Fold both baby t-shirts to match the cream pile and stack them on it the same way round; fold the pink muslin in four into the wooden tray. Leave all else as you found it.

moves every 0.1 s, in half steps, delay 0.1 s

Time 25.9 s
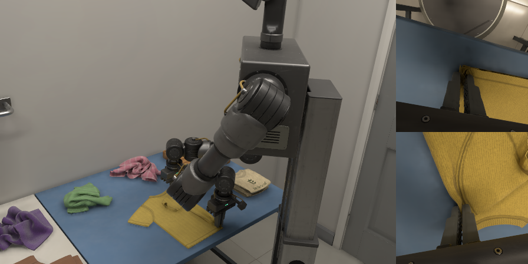C524 R479734604500600501425500433004e556673597 L525734552495600507425501434008e494657495

R492488494 L490486493501500498495
R488478489 L488476492
R487472486 L487470491502502496500e474486498
R483468485 L488470489502502496500e462476500
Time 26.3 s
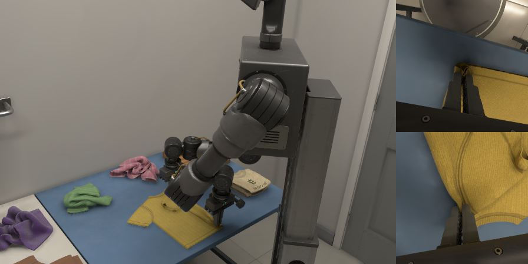C524 R477731602500600501425500433004e554673596 L523730550497600508425503434005e491656494

R483470485 L485470485503500495500e451468499
R480470483 L483472485503500495500e450466492
R478472482 L480472483505500494500e447464486
R475472478502502501500 L475472478506500492500e443462475
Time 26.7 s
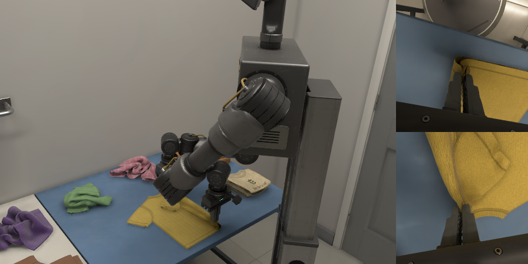C524 R473725599500600501425500433004e551673595 L519724547500599511425507434005e481650492

R473472475 L471472474507500490500e441462463
R469472473504500502500 L468472470508502488500e447466446
R465474471504500505500 L466474469508502488500
R464474470504500505500 L463476467509500487500
